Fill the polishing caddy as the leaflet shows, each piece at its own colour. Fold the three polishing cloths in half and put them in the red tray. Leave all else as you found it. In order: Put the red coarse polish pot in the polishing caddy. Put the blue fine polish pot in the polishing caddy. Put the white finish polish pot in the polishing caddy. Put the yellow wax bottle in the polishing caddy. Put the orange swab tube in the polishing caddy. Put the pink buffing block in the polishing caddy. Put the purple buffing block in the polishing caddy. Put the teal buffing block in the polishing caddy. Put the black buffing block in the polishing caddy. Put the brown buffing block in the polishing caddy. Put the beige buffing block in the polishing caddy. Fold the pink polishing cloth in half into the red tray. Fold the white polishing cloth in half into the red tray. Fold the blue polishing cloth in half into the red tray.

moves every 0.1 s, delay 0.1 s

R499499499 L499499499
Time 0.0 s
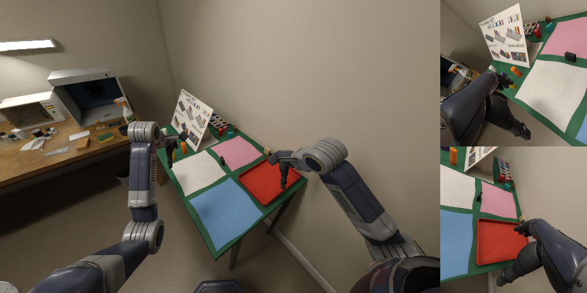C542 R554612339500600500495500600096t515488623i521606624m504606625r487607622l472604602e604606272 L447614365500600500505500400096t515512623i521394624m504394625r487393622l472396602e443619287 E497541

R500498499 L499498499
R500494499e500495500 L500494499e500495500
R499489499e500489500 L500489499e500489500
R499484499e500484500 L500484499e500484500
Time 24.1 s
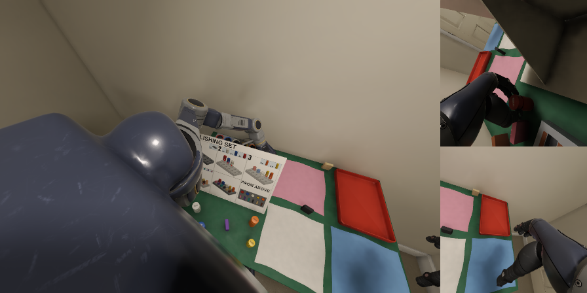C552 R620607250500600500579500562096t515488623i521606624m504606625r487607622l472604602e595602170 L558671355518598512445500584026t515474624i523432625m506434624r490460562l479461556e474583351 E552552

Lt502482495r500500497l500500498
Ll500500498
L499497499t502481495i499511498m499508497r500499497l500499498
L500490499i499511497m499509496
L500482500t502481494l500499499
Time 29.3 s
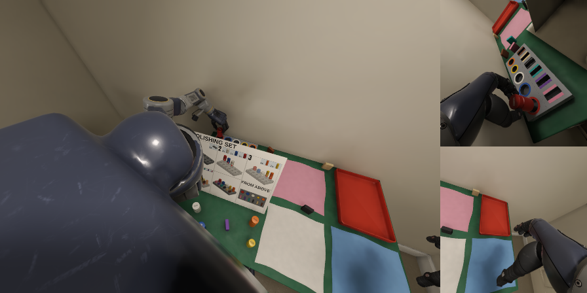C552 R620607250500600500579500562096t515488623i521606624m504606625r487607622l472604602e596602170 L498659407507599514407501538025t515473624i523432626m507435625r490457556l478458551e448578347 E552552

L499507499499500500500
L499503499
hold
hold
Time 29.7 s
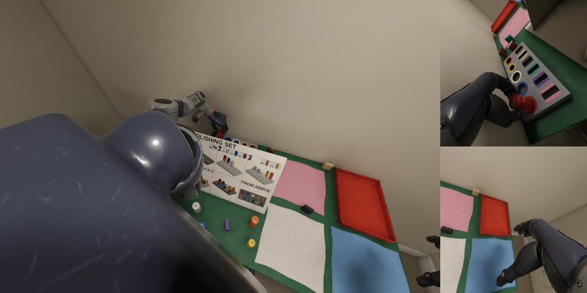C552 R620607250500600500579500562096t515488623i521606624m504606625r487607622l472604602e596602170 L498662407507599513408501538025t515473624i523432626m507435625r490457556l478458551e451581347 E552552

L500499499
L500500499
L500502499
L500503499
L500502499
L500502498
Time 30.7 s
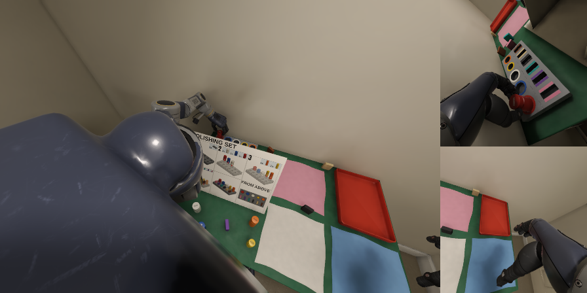C552 R620607250500600500579500562096t515488623i521606624m504606625r487607622l472604602e596602170 L498665407507599513407501538025t515473624i523432626m507435625r490457556l478458551e453582347 E552552

L499502499
L499502499
L500502498
L500502498
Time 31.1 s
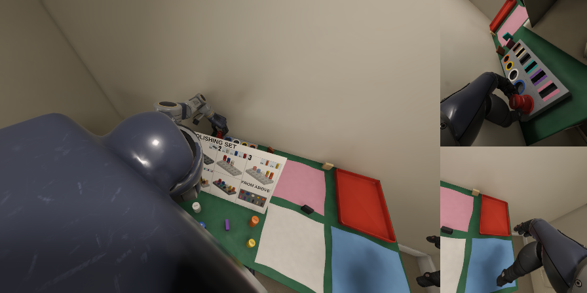C552 R620607250500600500579500562096t515488623i521606624m504606625r487607622l472604602e596602170 L498667407507599513407501538025t515473624i523432626m507435625r490457556l478458551e454583347 E552552

L500503499
L500503499
L500502499
L500502499
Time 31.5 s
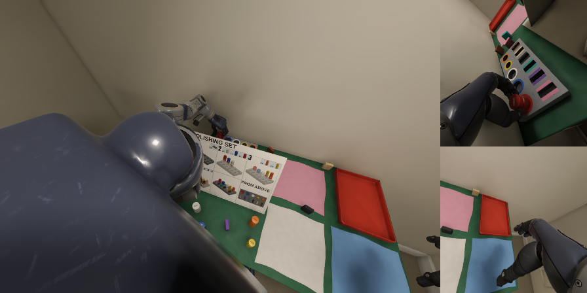C552 R620607250500600500579500562096t515488623i521606624m504606625r487607622l472604602e596602170 L498668407507599513407501538025t515473624i523432626m507435625r490457556l478458551e455585347 E552552

L500503498
L500504498
L500499499
hold
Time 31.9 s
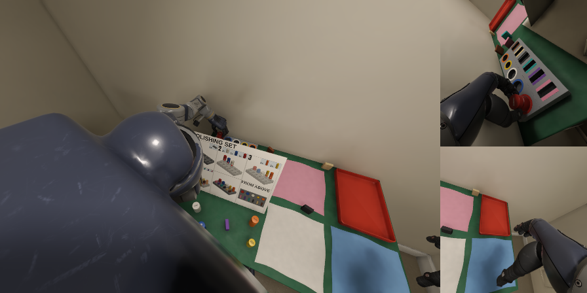C552 R620607250500600500579500562096t515488623i521606624m504606625r487607622l472604602e596602171 L499669407507599514407501538025t515473624i523432626m507435625r490457556l478458551e456585348 E552552

hold
hold
hold
hold
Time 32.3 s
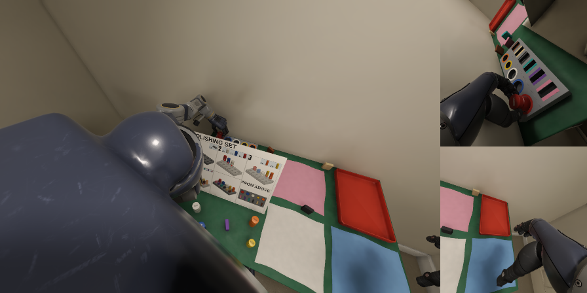C552 R620607250500600500579500562096t515488623i521606624m504606625r487607622l472604602e596602170 L499668407507599513408501538025t515473624i523432626m507435625r490457556l478458551e455585347 E552552

Lt501487497i499508498m500505498
Lt500499500i500501500m500501500
Lt500501500i500499500m500499500
L499500498t500502500i500497500m500497500
Lt500503500i500496500m500496500
Lt500507500i500493500m500492500r500501502l500501501
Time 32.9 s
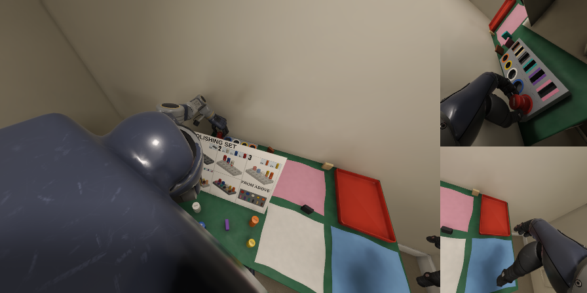C552 R620607250500600500579500562096t515488623i521606624m504606625r487607622l472604602e596602171 L498669407507599513407501538029t515475624i524430626m507433625r490457556l478458551e455585347 E552552

Lt500507500m500492500r500501504l500501504
Lr500502507l501502506
Ll500501504
Lr500500503
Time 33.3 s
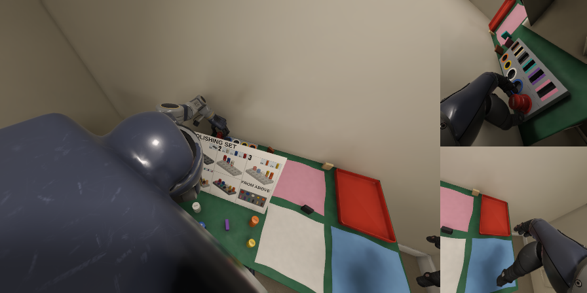C552 R620607250500600500579500562096t515488623i521606624m504606625r487607622l472604602e596602170 L498669407506599513407501538043t515482624i524423626m507425625r490459560l478460554e455585347 E552552

Lr500500502l500500502
Lr500500502
Lr500500502
Lr500500502l501500502
hold
L500494499
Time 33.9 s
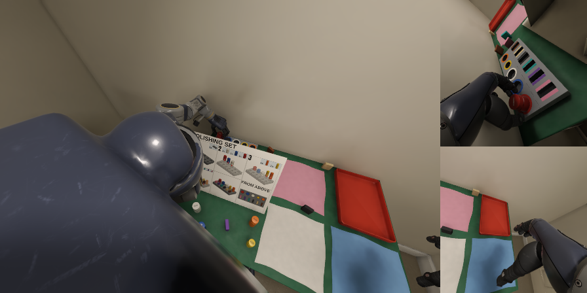C552 R620607250500600500579500562096t515488623i521606624m504606625r487607622l472604602e596602170 L498669407507599513407501538045t515483624i524423626m507424625r490459565l479460559e455585347 E552552

L500485499l500501501
L500478499
L500475499
L500473498
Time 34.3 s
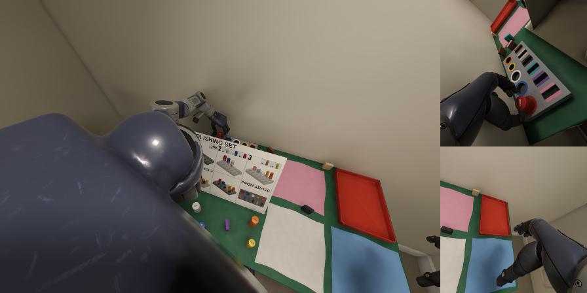C552 R620607250500600500579500562096t515488623i521606624m504606625r487607622l472604602e596602170 L499661407506599514407501538045t515483624i524423626m507424625r490459566l478461560e450580347 E552552

L500470497501500500500e484480499
L500467494502500499500e479477496
L499464490502500499500
L498461487502499499500
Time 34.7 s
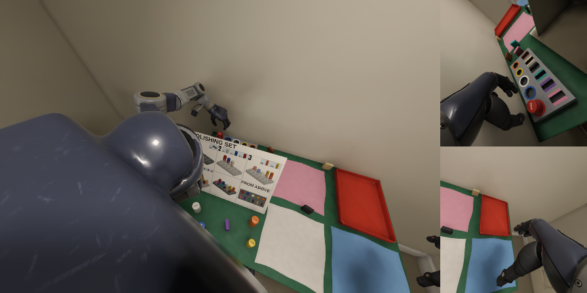C552 R620607250500600500579500562096t515488623i521606624m504606625r487607622l472604602e596602170 L499649405507599516407501538045t515483624i524423626m507424625r490459566l478461560e443574346 E552552

L498459485503499499500e474475488
L499458483e478471488
L499456482e482472489
L498456481e485473489
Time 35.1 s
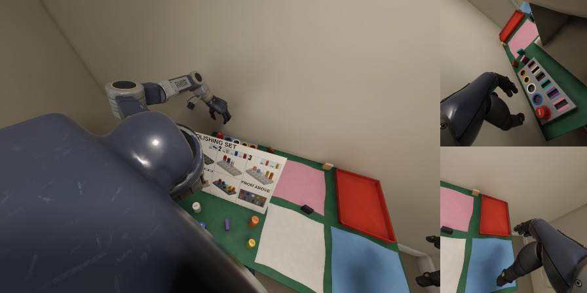C552 R620607250500600500579500562096t515488623i521606624m504606625r487607622l472604602e596602170 L498631399507598519407500537045t515483624i524423626m507424625r490459566l478461560e432563341 E552552

L497457479500500500500e485474487
L498460478e486476486
L497467476e487479485
L497474476e488483485
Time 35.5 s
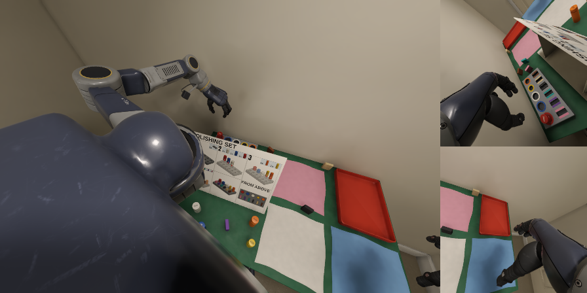C552 R620607250500600500579500562096t515488623i521606624m504606625r487607622l472604602e596602171 L497613390507598520407500537045t515483624i524423626m507424625r490459566l478461560e425551335 E552552

L497481475e489486485
L497486475e489490485
L497490474e489491484
L497492474e490491484
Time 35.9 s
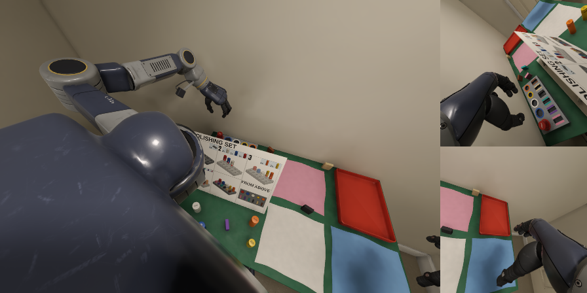C552 R620607250500600500579500562096t515488623i521606624m504606625r487607622l472604602e596602171 L496605379507598519407500537045t515483624i524423626m507424625r490459566l478461560e418543326 E552552

L497494474e490496485
L498496479e491502488
L499498489
hold
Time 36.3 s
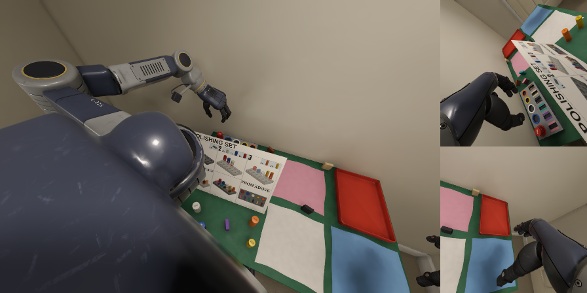C552 R620607251500600500579500562096t515488623i521606624m504606625r487607622l472604602e596601171 L495603371507598520407500537045t515483624i524423626m507424625r490459566l478461560e415542321 E552552

hold
hold
hold
hold
L498500499
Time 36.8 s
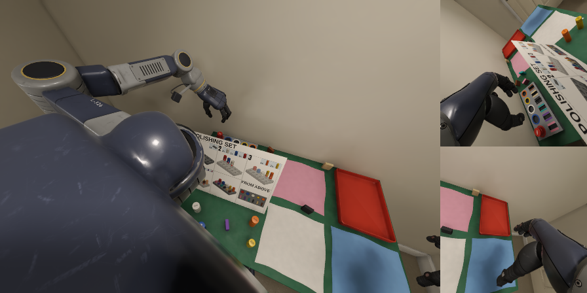C552 R620607250500600500579500562096t515488623i521606624m504606625r487607622l472604602e596601171 L495603371507598519407500537045t515483624i524423626m507424625r490459566l478461560e414542320 E552552

hold
hold
L500499499
hold
Le500503501
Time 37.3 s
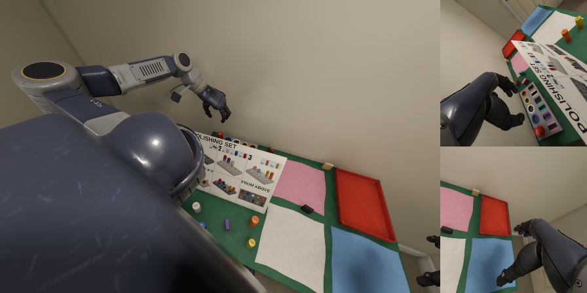C552 R620607250500600500579500562096t515488623i521606624m504606625r487607622l472604602e596602171 L495603371507598519407500537045t515483624i524423626m507424625r490459566l478461560e414542320 E552552

Le498514502
Le497520502
hold
Le500506501
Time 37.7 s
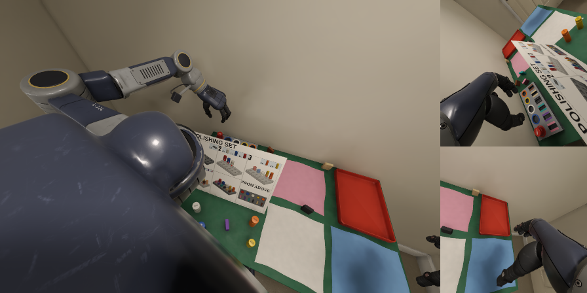C552 R620607250500600500579500562096t515488623i521606624m504606625r487607622l472604602e596602171 L495604371508598519407500537045t515483624i524423626m507424625r490459566l478461560e413548321 E552552

hold
hold
hold
hold
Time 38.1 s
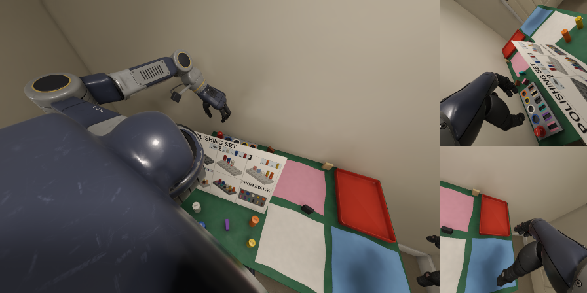C552 R620607250500600500579500562096t515488623i521606624m504606625r487607622l472604602e596601171 L495603371507598519407500537045t515483624i524423626m507424625r490459566l478461560e413549321 E552552

B499499500
B495496500
B488489500
B480482500
B472476500
